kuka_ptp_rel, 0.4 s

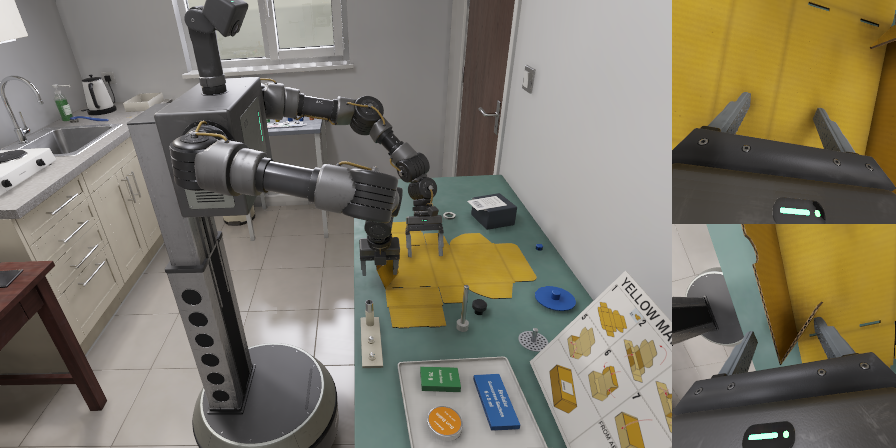R joints 83 17 -117 100 -47 -9 79, 457 -66 51, 0 26 -97, 100 2 0, 80. L joints 79 12 -128 60 -22 24 64, 610 69 18, 1 -51 -86, -100 -2 0, 88. Torso joints 810. Base. Camera 430 -1123 829, -8 86 -50, 100 5 -7

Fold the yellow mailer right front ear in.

R: PTP_REL {A1 -0.10, A2 0.04, A3 -0.02, A4 0.09, A5 0.05, A6 -0.15, A7 -0.01}
R: GRIP(80.0)
L: GRIP(90.0)
